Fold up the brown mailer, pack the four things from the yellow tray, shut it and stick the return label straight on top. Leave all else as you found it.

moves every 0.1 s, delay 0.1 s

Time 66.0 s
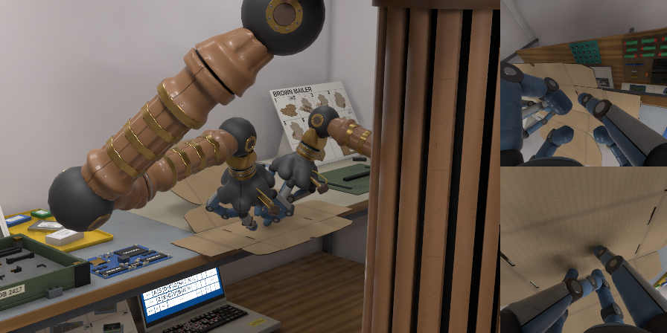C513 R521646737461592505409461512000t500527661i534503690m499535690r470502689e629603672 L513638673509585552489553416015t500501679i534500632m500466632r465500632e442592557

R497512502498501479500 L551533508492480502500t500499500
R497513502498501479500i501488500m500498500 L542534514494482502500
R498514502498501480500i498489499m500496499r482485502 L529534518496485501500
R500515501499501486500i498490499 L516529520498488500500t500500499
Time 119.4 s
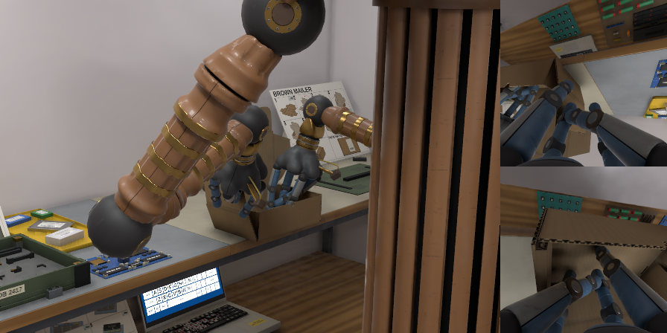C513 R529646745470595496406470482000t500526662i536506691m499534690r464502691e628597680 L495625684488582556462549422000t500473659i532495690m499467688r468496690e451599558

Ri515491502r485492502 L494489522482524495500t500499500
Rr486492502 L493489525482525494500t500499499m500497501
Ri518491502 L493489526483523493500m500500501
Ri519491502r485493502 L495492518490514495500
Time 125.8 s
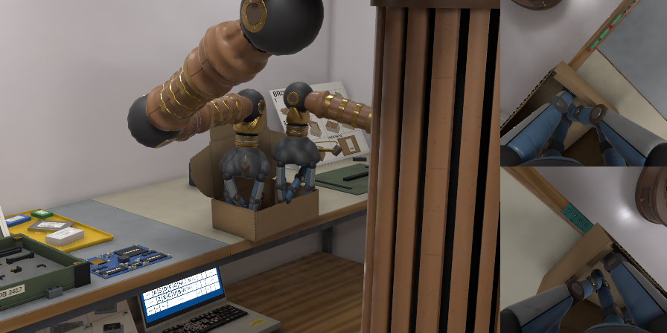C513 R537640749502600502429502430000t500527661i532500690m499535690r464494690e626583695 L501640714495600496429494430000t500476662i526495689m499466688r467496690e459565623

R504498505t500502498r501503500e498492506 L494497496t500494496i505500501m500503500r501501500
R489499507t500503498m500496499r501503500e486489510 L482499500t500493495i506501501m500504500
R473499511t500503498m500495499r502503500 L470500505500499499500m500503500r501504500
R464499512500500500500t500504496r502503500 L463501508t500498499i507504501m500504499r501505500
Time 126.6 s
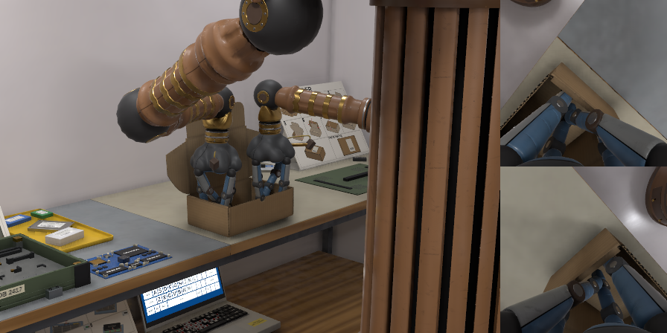C513 R519640757504600504430506428000t500528660i532506690m499536690r466506690e609574702 L482640719497600496430495429000t500472659i527494689m499465689r468495690e454562621

R469498510t500501498m500498499r503497499 L468499508501498501500i511503500e498490505
R470498509500499501500i500498500r503496499 L469499507t500499500i512502500
R472498509t500498501m500499500r502496499 L470499506i512502500
R474498509t500498502i499498499m500498500r498495500 L472499506500499500500i512502500r499506500
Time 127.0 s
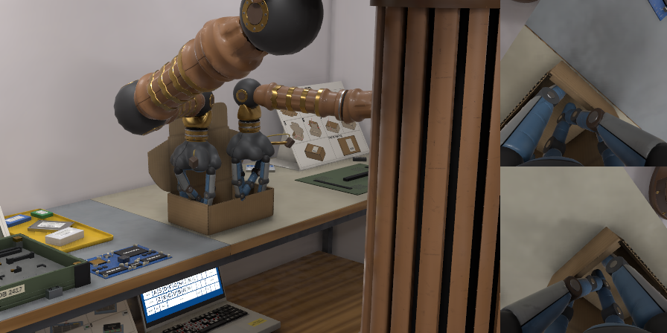C513 R504640762504600503431505428000t500528659i533506690m499536690r474505689e590565704 L467640723497600496431495428000t500472660i536495689m499465689r470496689e453558623

R477498508t500504497m500497500 L474499505i506502500r498506500
R479498507t500505496m500498500r494495501 L476499505i502502500
R480497506501499501500t500505496i498498500r492495501 L478499504501499501500r497506501
R483498505t500502498i500497500m500497499r491494501 L480499503t500499499i498501501m500502500r497506501
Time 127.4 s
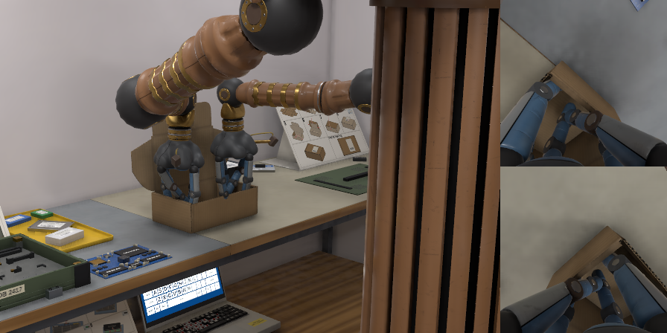C513 R495640765504600503431505428000t500529659i531506689m499537691r477505688e579559703 L458640726497600496431495428000t500472660i541496689m499465690r470496689e453556624

R485498504t500501499r490495501 L484499503501499500500i498501501
R490498500499500503500i499497500r489494500 L493498504503499498500i497501501r498506500
R493497495496500505500t500499501i500497501m500499500r487495501 L501497505505499496500i496500500r498506500
R495497492495500506500t500500499i501500501m500499500r488496500 L506497506506500495500i495499500m500502500
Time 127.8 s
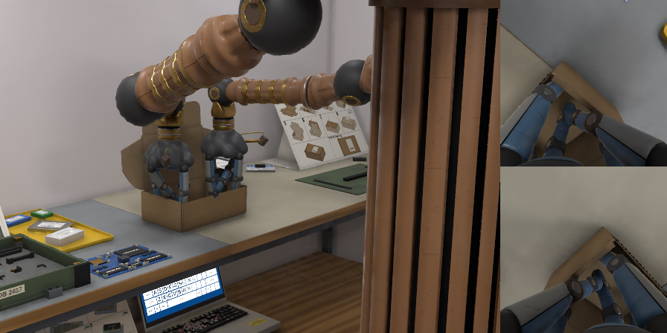C513 R488640766501600500432501427000t500528660i531503689m499536690r469500689e570554701 L454640729500600499432500427000t500472660i538496690m499464690r467500690e453555625

R495497491495500506500t500500499i501502500r492500501 L508497505506500495500i494499500r499500500
R497498494496500504500t500500499r504503500 L505499503504500497500r501496500
Rt500502499m500497500r506504500 Lm500504499r501495500
Lm500505499
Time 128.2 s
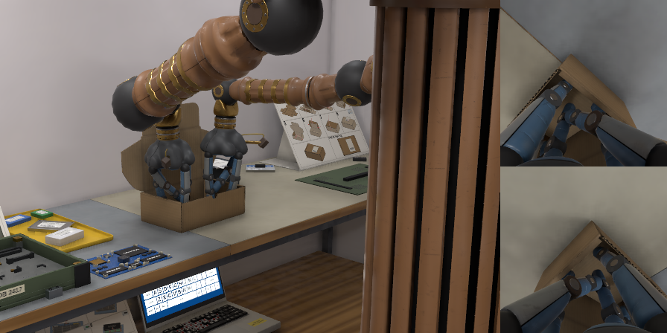C513 R486639764495600495432493427000t500527660i532505689m499537690r464501690e570554701 L456639731505600505432507427000t500472660i534495690m499463691r467499690e452556623

Rt500502499m500496499
R502499497t500501499m500495499
Lr501500500
Rt500501499 L501498498
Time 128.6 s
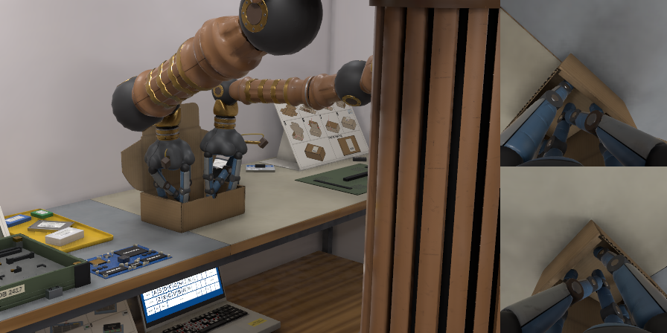C513 R486639764495600495432493427000t500528660i532505689m499536691r468503689e570554701 L456639731505600505432507427000t500472660i533495690m499464690r467497690e452557623

L501497497
Rt500501499 Lt500499499m500503499
hold
Rt500500499
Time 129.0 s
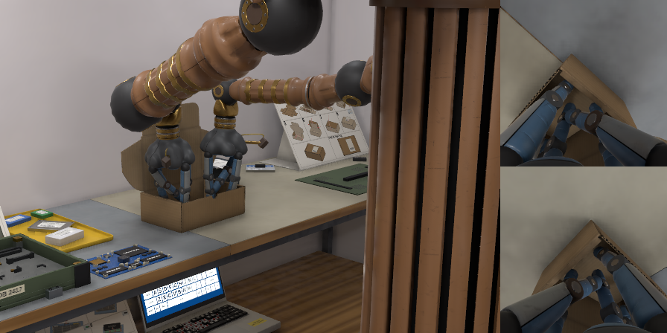C513 R486639764495600495432493427000t500527660i532505689m499537691r468503689e570555701 L456639730505600505432507427000t500472660i532495690m499464690r468497690e451557622

Lm500501500
hold
R502499497t500501499m500497499 L501499497 B501500500
R502499496t500502499 L502499496 B502500500
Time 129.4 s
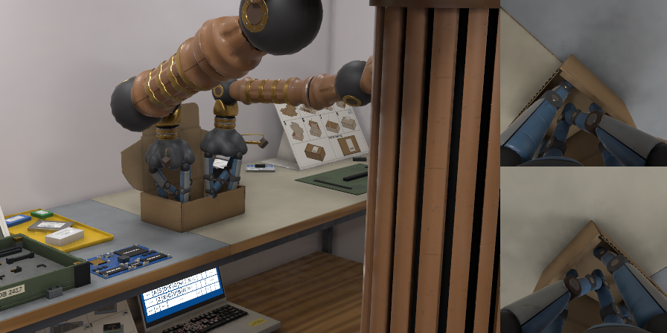C513 R486639764495600495432493427000t500526661i532505689m499536690r468503689e571555701 L456639730505600505432507427000t500472660i532495690m499463690r468497690e451557622

R503499495 L502499496 B503500500
R504499494t500501499 L502499495m500503499e500498501 B504499500
R504499493m500498500 L503499493e498498499 B506499499
R504499493 L503499493m500503500 B507500499
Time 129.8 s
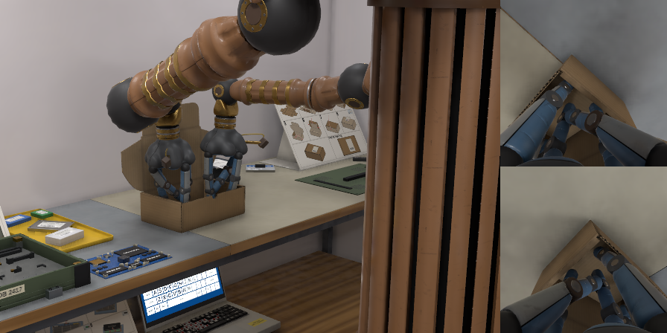C513 R486639763495600495432493427000t500527660i532505689m499536690r468503689e572556702 L456639730505600505432507427000t500472660i532495690m499464690r468497690e450557622

R504499492t500501499 L504499492m500502500 B508500500
R505499490m500496499 L504499490 B509499500
R505499489e506503501 L505499489m500505499 B510499499
R506500489m500497499 L506500490 B510500499
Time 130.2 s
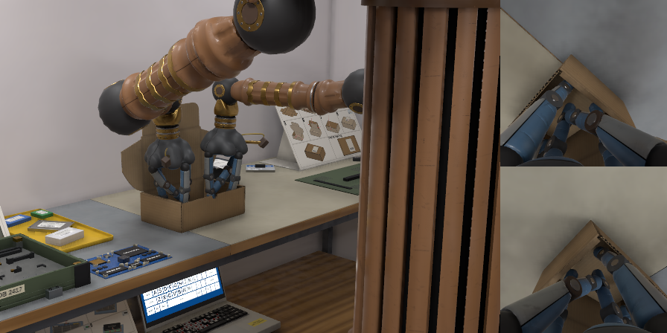C513 R486639763495600495432493427000t500527660i532505689m499536690r468503689e575560706 L456639730505600505432507427000t500472660i532495690m499464691r468497690e446558622

R506499489 L505500489 B511500500
R506499487 L506499487500499500500m500504499 B512499500
R506499487 L506499486 B513499499
R507500486m500499500 L506500486t500499499m500503499 B514499499
